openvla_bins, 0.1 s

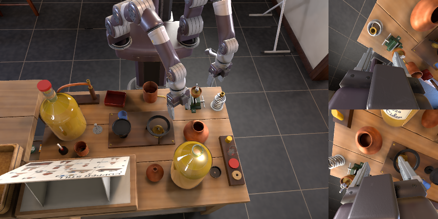R 73 8 1074, 11 70 71, -80 49 -35, 83. L 255 -143 1153, -6 54 84, -85 41 -32, 60. Base. Camera 1813, 6 -51 -86

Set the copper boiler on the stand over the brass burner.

145 136 128 126 128 124 225 140 120 140 131 123 120 163 128 128 128
